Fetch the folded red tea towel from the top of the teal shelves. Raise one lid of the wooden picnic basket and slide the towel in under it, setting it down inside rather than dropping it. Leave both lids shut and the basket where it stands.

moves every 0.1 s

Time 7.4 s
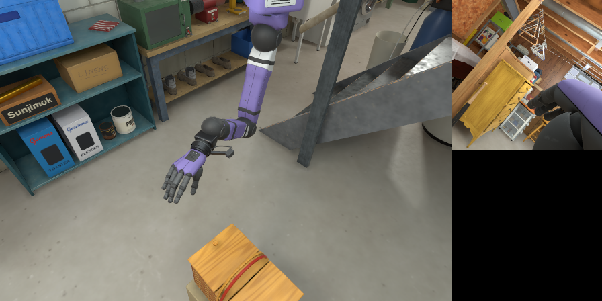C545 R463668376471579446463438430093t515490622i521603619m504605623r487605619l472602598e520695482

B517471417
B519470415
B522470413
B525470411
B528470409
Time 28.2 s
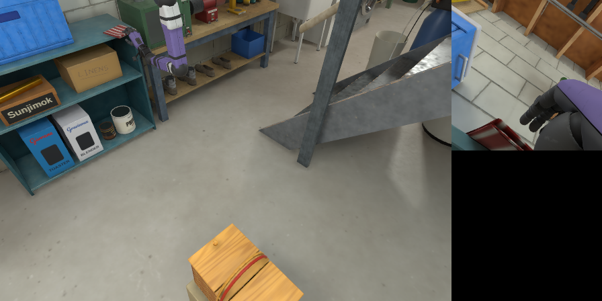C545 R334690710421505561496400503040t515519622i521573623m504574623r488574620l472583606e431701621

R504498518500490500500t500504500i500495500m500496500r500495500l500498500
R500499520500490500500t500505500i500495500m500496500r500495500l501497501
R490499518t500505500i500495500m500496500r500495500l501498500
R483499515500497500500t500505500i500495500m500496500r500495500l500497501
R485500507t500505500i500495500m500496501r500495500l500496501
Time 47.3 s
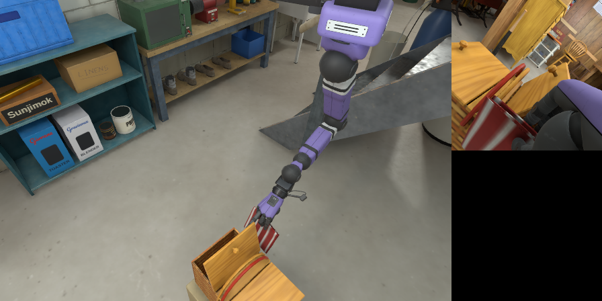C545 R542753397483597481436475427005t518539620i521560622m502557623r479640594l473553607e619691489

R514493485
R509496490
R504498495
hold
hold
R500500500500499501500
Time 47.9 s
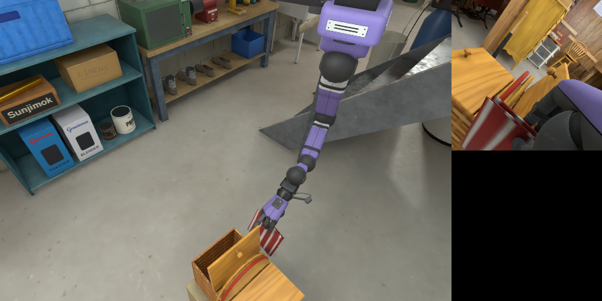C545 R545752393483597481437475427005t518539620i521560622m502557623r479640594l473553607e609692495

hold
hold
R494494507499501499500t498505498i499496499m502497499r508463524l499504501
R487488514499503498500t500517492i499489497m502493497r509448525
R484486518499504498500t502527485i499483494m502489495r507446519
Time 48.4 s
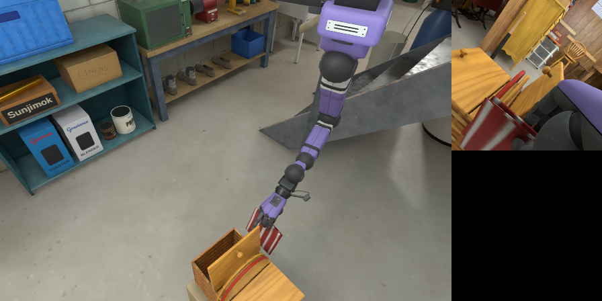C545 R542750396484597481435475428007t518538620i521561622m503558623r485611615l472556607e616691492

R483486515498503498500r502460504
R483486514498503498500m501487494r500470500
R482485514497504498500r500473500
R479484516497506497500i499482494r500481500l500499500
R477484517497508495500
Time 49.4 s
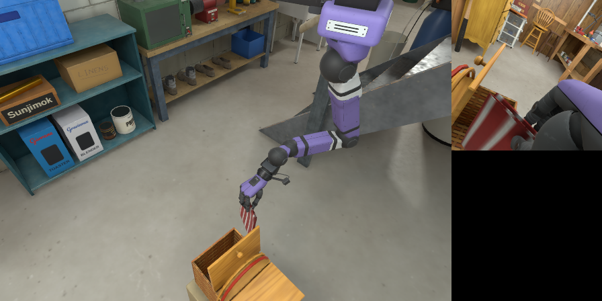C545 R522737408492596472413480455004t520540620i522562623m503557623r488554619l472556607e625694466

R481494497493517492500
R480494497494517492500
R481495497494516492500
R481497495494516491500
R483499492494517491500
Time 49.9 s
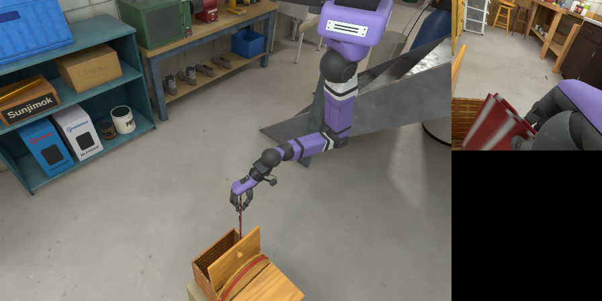C545 R513734406497593463402490484004t520540620i522562623m503557623r488554619l472556607e615697468

R486501488494517491500
R488502486493517492500t498525486i499480494r500499499
R488503485493517492500
R488504485494517492500
R488504485494516491500t499527485i497484494
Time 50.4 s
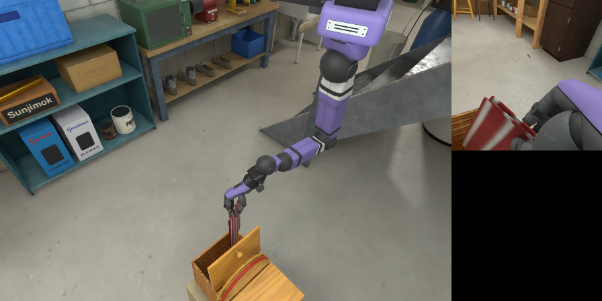C545 R506735398498588452401505513005t519538620i523559622m503557623r488555619l472556607e603700468

R488504485494516491500
R487504485494517492500
R488504484494517492500r500499500
R488504485494517492500
R488505485494517491500
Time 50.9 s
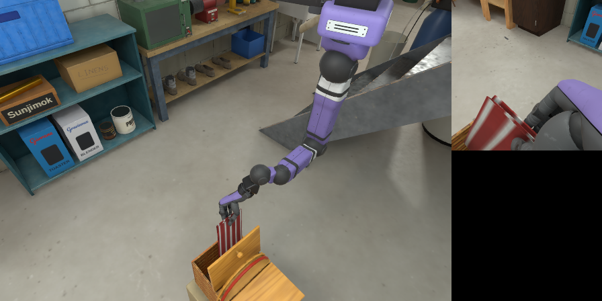C545 R500737391496582443411523539005t519538620i520560622m503557623r488555619l472556607e591702459

R488510482494515490500
R490519481496513489500
R494530483499508489500
R498537483501503490500
R500542485502499490500
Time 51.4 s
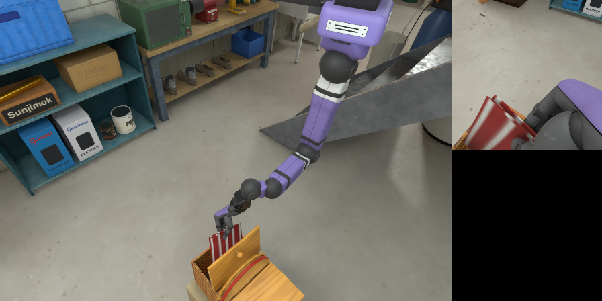C545 R497749381500580440425540553005t519538620i520560622m503557623r488555619l472556607e582701449

R500542483502498490500
R501541483501497489500
R503539484501497488500
R504539485500497487500
R505538484500497487500
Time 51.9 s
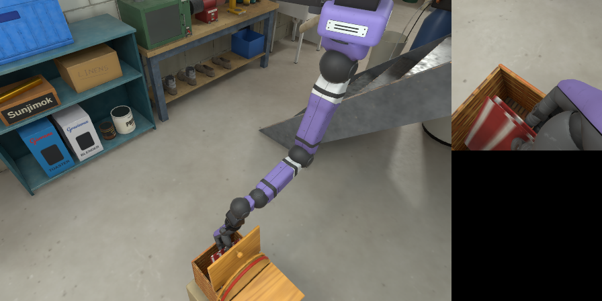C545 R498769373518579442432552551005t519538620i520560622m503557623r488555619l472556607e573699442

R505536484499497486500t499527485
R506532485498497487500
R503519490498498491500
R502508497
R501501501
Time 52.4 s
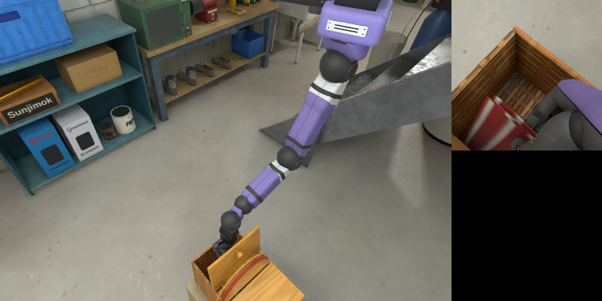C545 R501782367533574441440565547005t518538620i520560622m503557623r488555619l472556607e561694435

hold
hold
R500501500
R500508500e499508500
R500517500e498516500
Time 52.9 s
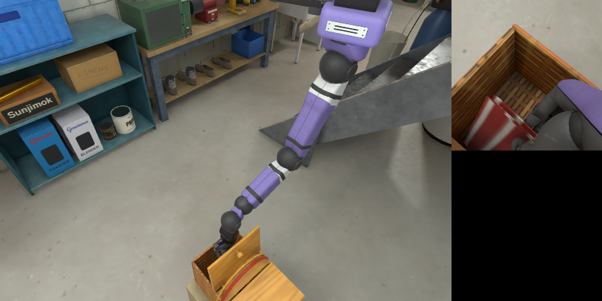C545 R501783367533574441440564547005t518538620i520560622m503557623r488555619l472556607e561695435

R500525500e498521499
R500526500m501488494r500500501e497521499
R499524499e498521499
R500522500e499522500
R500521500e500522501
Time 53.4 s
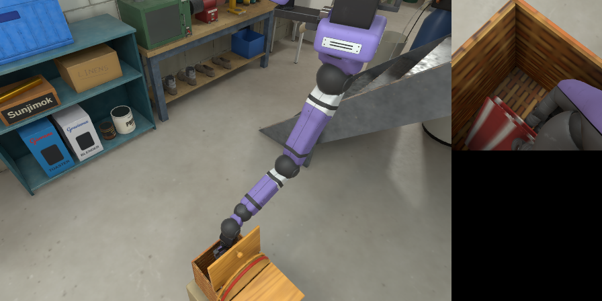C545 R501795367533574441440565547005t518538620i520560622m502557623r487555620l472556607e560705434

R500519501t499527484m503489494r500501500e501523502
R500513500e502522503
Re502513502
Rt499527485i501484495m501487493r500498499
hold
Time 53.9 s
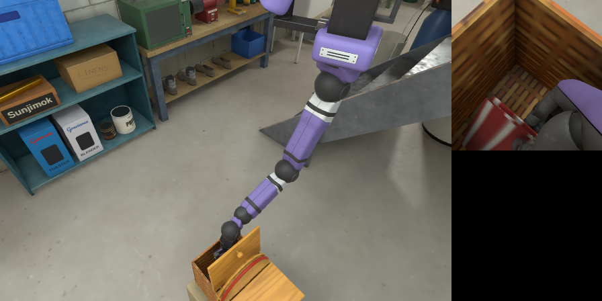C545 R501800367533574441440564547005t518538620i521559622m504557623r487556620l472556607e561713435

hold
Ri499486496r500497499
R500501500499500499500
R503508499498500497500
R506517498497499494500
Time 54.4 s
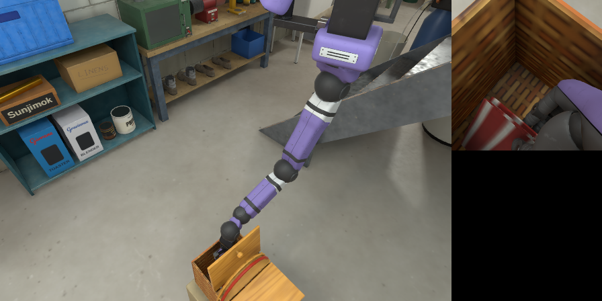C545 R502802367535572440442567546005t518538620i522559622m504557623r487556620l472556607e560713435

R509521496497499493500
R508520496497499493500
R507517497497499494500
R506514498498499495500
R504511499
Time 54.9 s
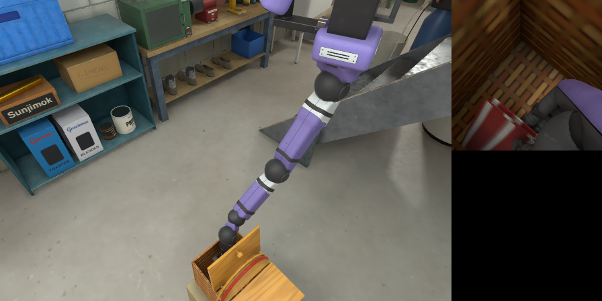C545 R506811365543565438448575542005t518538620i522559622m504557623r487556620l472556607e550706429

R503510499
R502509500502500501500
R501508500503501502500
R501506500503501502500
hold
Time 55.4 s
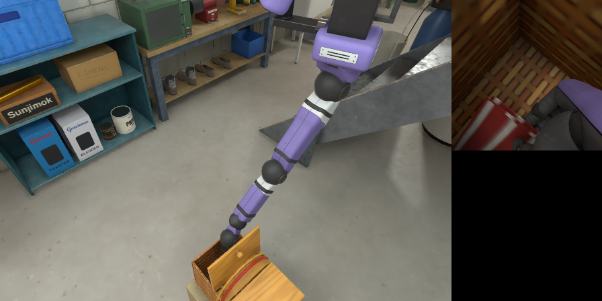C545 R506815365542567439447573544004t517539620i522559622m504557623r487557620l472557608e546702425

R500501500t500526486m500486493r501496499l501498500
hold
hold
Rt500501500i500506501m501507500r500506500l501506500
Rt500501500i500507501r501507500l500509501
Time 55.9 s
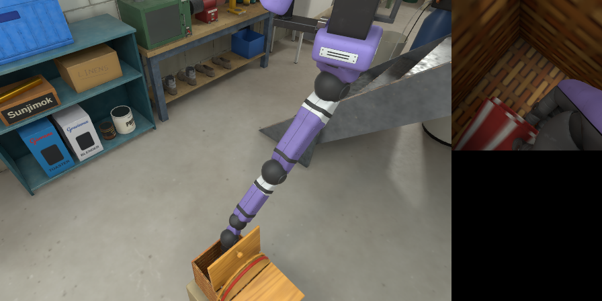C545 R506815365542567439447573544008t518539620i522562623m502560623r487559621l472559608e546702424

Rt500501500i500510501m501510502r501515503l500509501
Ri500509501m500515504r500515502l501509500
Ri501507500m500515503r499515502l502507500
Ri501506500m500515502r498515501l502506499
Rt500499500i502506500m499515501r498515500l500505499
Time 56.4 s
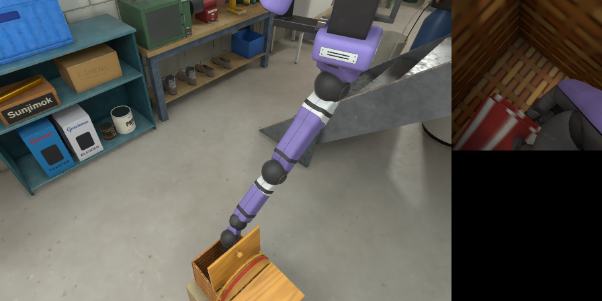C545 R506815365542568439447572545023t518540620i523575624m502581627r487582624l474571608e546702424

Ri501506500m499515500r498515499l499505499
Ri501506500m499516499r498515498l499505499
Ri500506499m499516498r498515497l499507499
Ri500506499m499515497r498515496l498511498
Ri500506499m499515496r499514495l497511498
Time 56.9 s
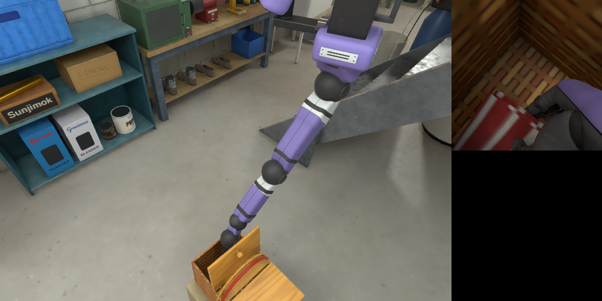C545 R506815365542568439447572545042t518538620i524585623m501605625r484605620l472583606e546702424

Ri501506499m499515495r499514494l498507498
Ri497511498m503511496r503508496l501507498
Ri498514497m504515494r502507496l502510496
Ri499511497m504514493r501506496l500509496
Ri501507498m502514492r499508495l498505498
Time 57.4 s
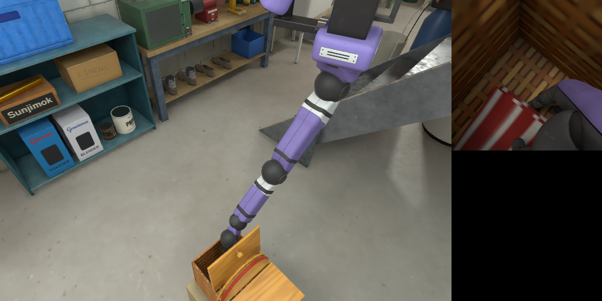C545 R506815365542568439447572545061t518538620i522601620m504627616r485619612l471596601e546702424

Rt500501500i501506498m500513491r499509494l497504498
Ri501506498m500513490r499509493l498504498
Ri501506498m500511491r499508494l499504498
Ri501506497m500507493r499508493l499504497
Ri501506497r499508492l499504497
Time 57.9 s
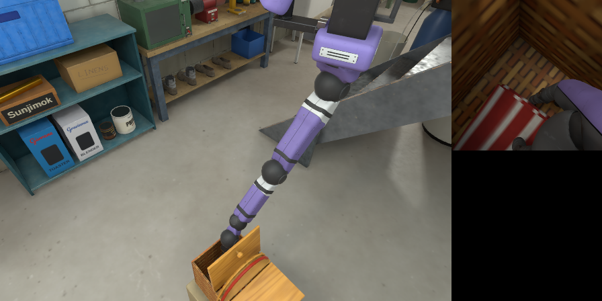C545 R506815365542568439447572545073t518539620i524611616m504644603r484633603l469602598e546702424

Ri500506497r500505495l499504497
Ri500505497r500504495l498505496
Ri500505497r500502498l497508494
Ri501505497r500501499l497509493
Ri499505497l500505496
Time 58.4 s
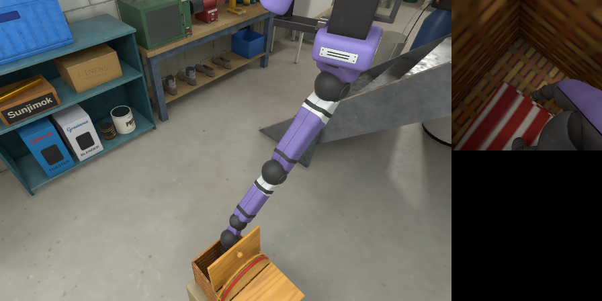C545 R506815365542568439447572545078t518539620i524619611m504644602r483638597l465612590e546702424

Ri500505496l499505495
Ri501505496l498505495
Ri501505496l497505494
Ri501505496
Ri501505495
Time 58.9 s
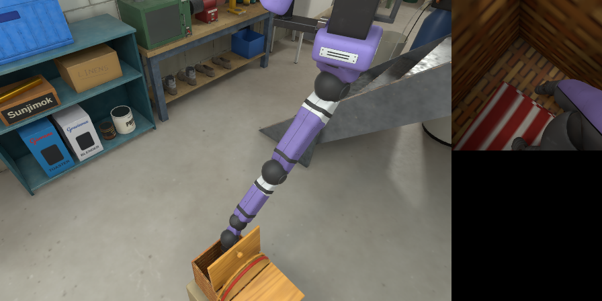C545 R506815365542568439447572545081t518539620i525627606m504644602r483638597l463618584e546702424

Ri501507493
Ri501508492
hold
hold
R499495500500500501500t497493502i497485513m500463520r503473519l506488511
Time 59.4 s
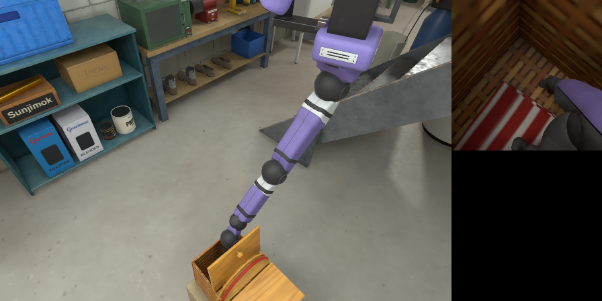C545 R506815365542568439447572545086t518539620i526635597m504644602r483638597l463619584e546702424

R498488501i495457525m500449521r504455522l509475519
R499480504501500502500
R496474504502500503500r502475505
R494467504502500504500m500487500r501486501l502493503
R494462504502500505500t500480499i500489501m500488500r500487500l501490504
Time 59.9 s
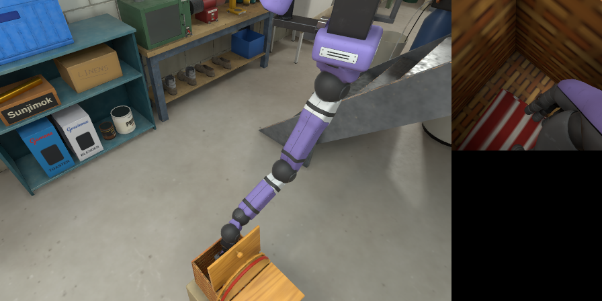C545 R504803367538572441444568547044t515532622i521593622m504590623r488588620l472592603e558711434

R495457506501501506500i500488501m500488500r500488500l501491503
R497456506501501507500t500486500i500489501m500488500r500488500l500491503
R497457507501501508500t500499500i500487500m500488500r500488500l500490502
R496459505501501509500t500506500i500489500m500488500r500488500l500491502
R495462504499501510500t500508500m500488500r500488500l500490501
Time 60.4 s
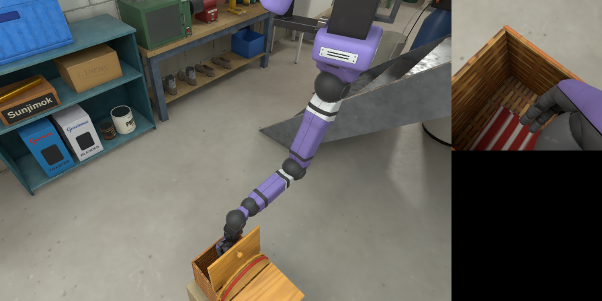C545 R502783370528577442437560549041t515518622i521574623m504573623r488571620l472578607e570717441

R495465502498501510500t500507500i500489500m500490500r500495500l500489501
R495466502497501510500t500506500i500494500m500495500r500496500l500492500
R494466501497501511500t500510500i500493500m500497500l500494500
R494466502496502512500t500504498i500496499m500498499l500496500
R494466503496502512500t502515495i500489498m500494498
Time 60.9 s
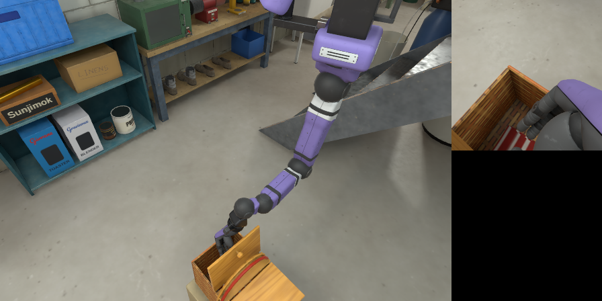C545 R499764371510577437427549548018t515530621i521563623m504563622r488563620l472566608e577719444

R496467506496502512500t500502500i500499500m499500500
R499468509497502512500t501511497i500495499m500498499
R503469512498502512500t499496503i500504501m500502501
R506470513500501512500t499498502
R508474512503497514500
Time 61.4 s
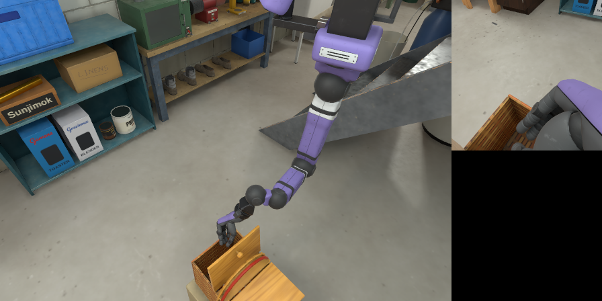C545 R499748377493575434419534548013t515533622i521562623m504562623r488563620l472565608e582719447

R509478509505494515500
R508483504507492515500
R506485500508490515500
R504485497509490515500
R504485499509490515500
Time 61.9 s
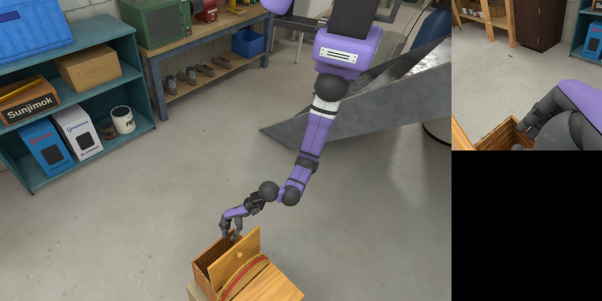C545 R501740378483579442408508538014t515533622i521562623m504562623r488563620l472565608e586720450

R505485498509490515500
R505484499509491516500
R506483500509491516500
R506482500509491516500
R506482501509492515500
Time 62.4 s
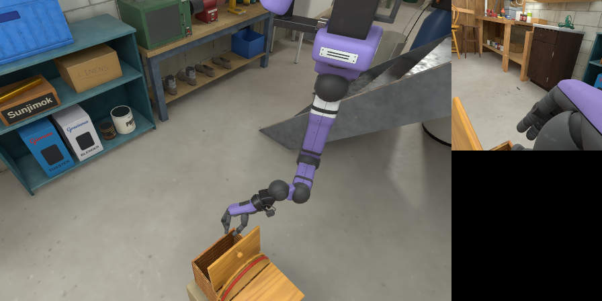C545 R504731379468582452405475520014t515533622i521562623m504562623r488563620l472565608e589720455

R507481500509493515500
R510482496509492515500
R514485491510490514500
R520490484510488512500
R526494475510486510500
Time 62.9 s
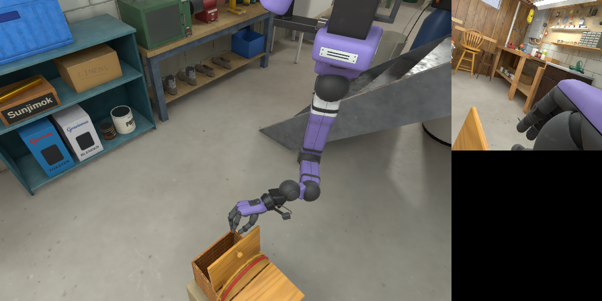C545 R510724374456580459412452499014t515533622i521562623m504562623r488563620l472565608e590720459

R532499470510485508500
R535501468510484506500
R537503468510484506500
R537506471510484506500
R531517479507487505500
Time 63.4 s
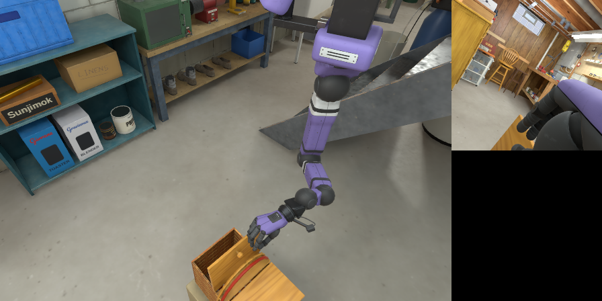C545 R526725361457582462422445470014t515533622i521562623m504562623r488563620l472565608e590720458

R520527488505491504500
R507537499
R496537506
R483525519
R473511530
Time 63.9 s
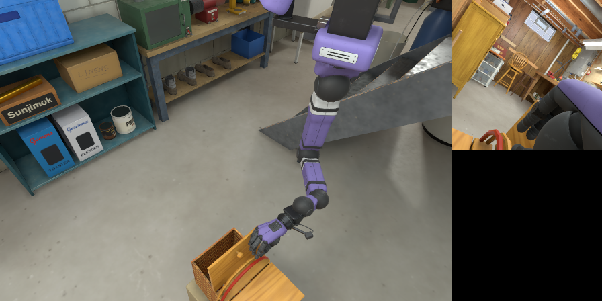C545 R528740362457582462427444462014t515533622i521562623m504562623r488563620l472565608e590720466

R467502537
R467504538
R468509536
R470513533
R472519531
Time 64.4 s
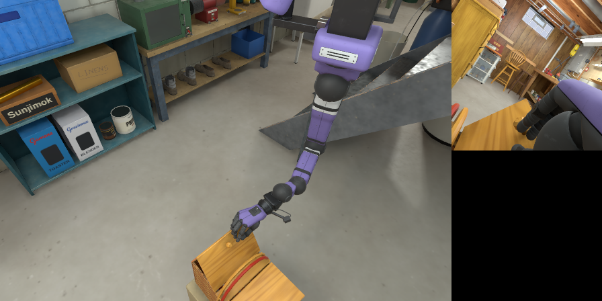C545 R513743378457582462426444462014t515533622i521562623m504562623r488563620l473565608e600718477

R474523530
R476529528
R478532525
R482533520
R486530516
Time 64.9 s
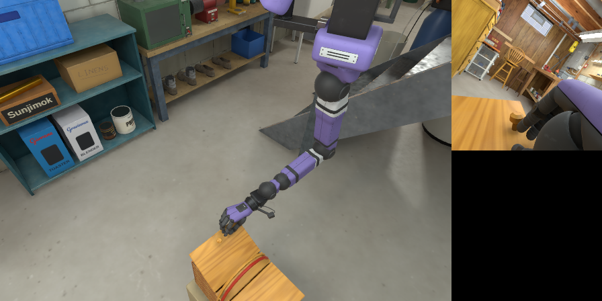C545 R502757391457582462427444462014t515533622i521562623m504562623r488563620l472565608e609717471

R491525510t500499500
R494520507
R496516505
R497513504
R498508502
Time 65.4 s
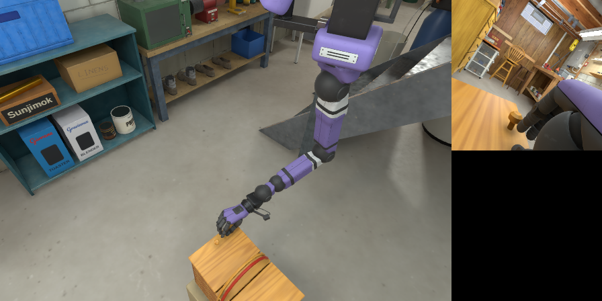C545 R498768395457582462427444462015t515532622i521562623m504562623r488563620l472565608e608718467

hold
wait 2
R500501500
R499503501
R499505501500500499500
R499505501
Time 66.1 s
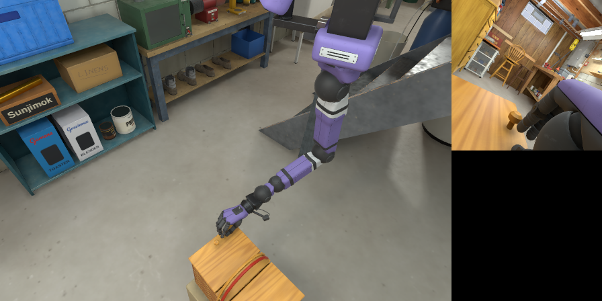C545 R498769395457582462426444462015t515532622i521562623m504562623r488563620l472565608e607718467

R499504501
hold
R500502500
hold
R500502500
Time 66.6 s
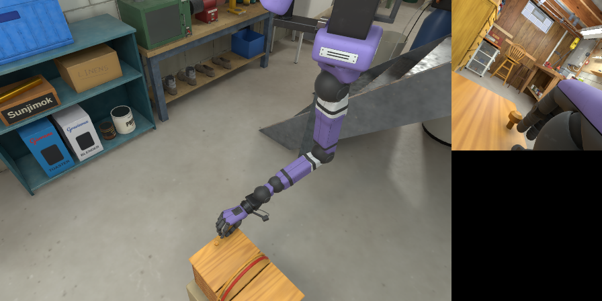C545 R498770395458582462426444462015t515532622i521562623m504562623r488563620l472565608e607718466

R500502500
R500502500
R500502500
hold
R500502500
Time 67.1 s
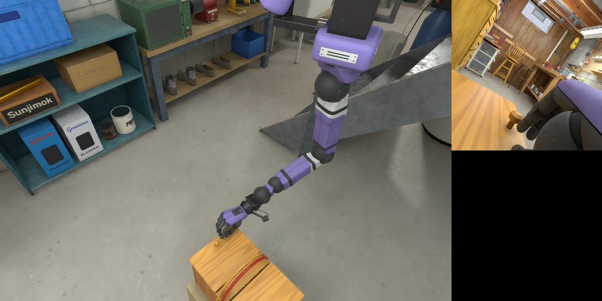C545 R498771395458582462426444462015t515532622i521562623m504562623r488563620l472565608e607718466

R500502500
R500502500
R500502500
R500502500
R499503500
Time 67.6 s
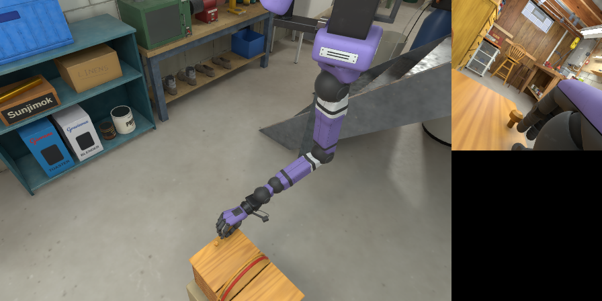C545 R498772395458582462426444462013t515534622i521562623m504562623r488563620l472565608e606718466

R500500500
hold
Rt499496501
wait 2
Rt499496501
Rt499495501i500501500m500501500l500501500
R502487502t499486500i500509500m500509500r500509500l500509500
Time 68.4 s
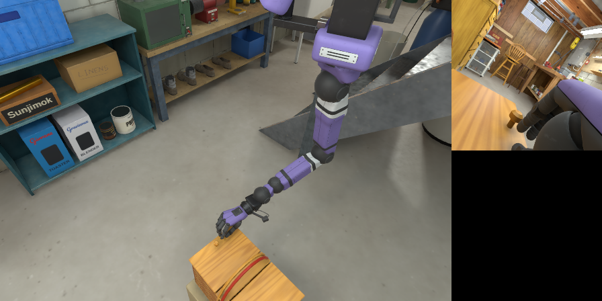C545 R498772395458582462426444462014t515534622i521562623m504562623r488563620l472565608e606718466

R506466506500499500500t500474500i500517500m500515500r500517500l501514499
R513450512500498501500t500472499i500524500m500521500r500524500l499519497
R518447516501498501500t500475499i500526497m500525500r500522500l499523494
R521449519501497502500t500478500i500525496m500528500r500526500l499522492
R522450519501496502500i500517496
